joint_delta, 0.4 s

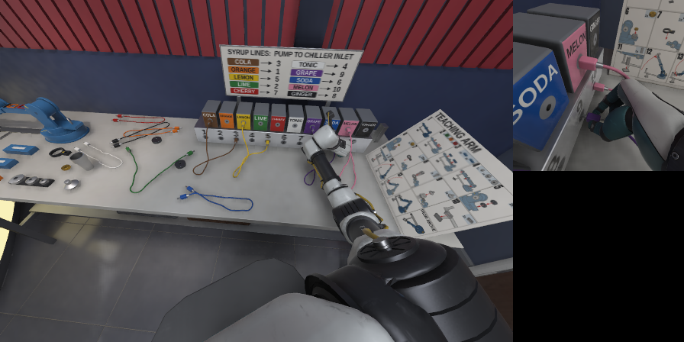R joints 23 36 70 -14 -82 123, 474 -645 43, 47 -29 -84, -53 -85 0, 4, tips 15 32 125, 16 56 127, 6 45 63, -10 43 55, -22 43 51. Torso joints 353. Base. Head -25 48. Camera 78 -38 600, 58 -28 -76, -42 -91 1

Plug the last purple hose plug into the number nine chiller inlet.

R506499492498505498496t503531487i506468484m500500500r500500500l501499500 B500500500
